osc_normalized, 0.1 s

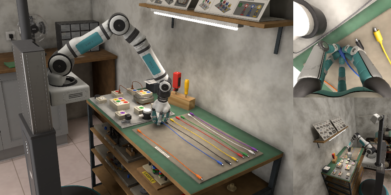R 547 -195 26, -1 18 -98, 6 -98 -18, 21, tips 0 -22 146, 12 -4 148, 10 14 146, -11 14 147, -13 -4 147. Base. Camera -353 -1459 817, 50 78 -38, 85 -53 2

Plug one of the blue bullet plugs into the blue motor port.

[0.001, 0.002, 0.013, 0.000, 0.000, 0.000, 0.93, 0.000, 0.062, -0.031, -0.091, 0.033, -0.054, -0.057, -0.078, -0.046, 0.061, -0.073, -0.048, 0.059, 0.019, -0.047, 0.000, 0.000, 0.000]
